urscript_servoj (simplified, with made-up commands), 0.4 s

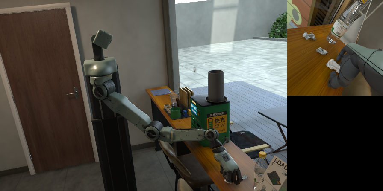R joints -57 45 52 -26 -71 46, 556 598 4, 0 0 -100, 97 23 0, 29, tips 22 23 129, 22 90 131, 8 52 90, -13 48 80. Torso joints 672. Base. Camera 1544 31 881, -94 14 -31, 18 98 -11
servoj([-0.9906, 0.7879, 0.9132, -0.4518, -1.2343, 0.8070])
rq_move(190)
set_thumb([0.022, 0.023, 0.129])
set_index([0.022, 0.090, 0.131])
set_middle([0.008, 0.052, 0.090])
set_ring([-0.013, 0.048, 0.080])
set_torso([0.672])
set_base([0.000, 0.000, 0.0000])

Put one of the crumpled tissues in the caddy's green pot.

servoj([-0.9903, 0.7866, 0.9000, -0.4550, -1.2191, 0.8153])
rq_move(196)
set_thumb([0.022, 0.025, 0.129])
set_index([0.022, 0.086, 0.131])
set_middle([0.008, 0.053, 0.090])
set_ring([-0.013, 0.048, 0.079])
set_base([0.000, 0.000, -0.0004])
